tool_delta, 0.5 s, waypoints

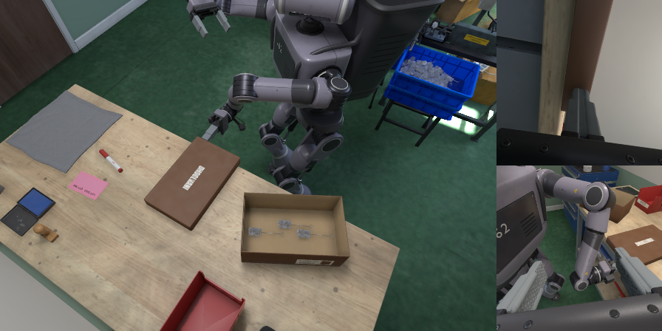R -119 672 997, 52 44 -73, -73 -21 -65, 94. L -167 954 717, -52 1 -85, -1 -100 0, 0. Camera 977, 0 85 53, 100 0 0

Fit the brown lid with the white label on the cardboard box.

R500500500 L500498505500501500540
